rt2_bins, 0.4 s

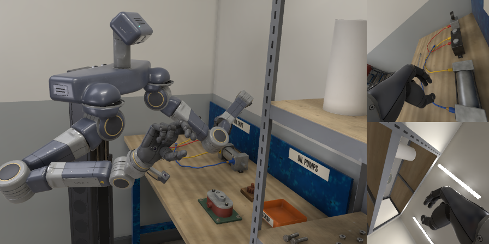R 422 -418 467, 79 -59 19, 17 50 85, 26, tips 15 27 124, 24 68 125, 7 68 125, -10 40 66, -21 39 60. L 289 566 178, 0 0 -100, 95 -33 0, 27, tips 15 -26 124, 24 -67 125, 6 -68 125, -10 -40 66, -21 -39 60. Base. Camera 670 -1156 745, -31 91 -28, 94 34 3

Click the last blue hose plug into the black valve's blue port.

0 128 128 128 128 128 128 187 128 128 128 128 128 128 128 128 128 128 128 128 128 128 128 121 147 128 129 128 187 185 128 128 128 128 128 128 128 128 128 128 128 128 128 128 128 128 128 128
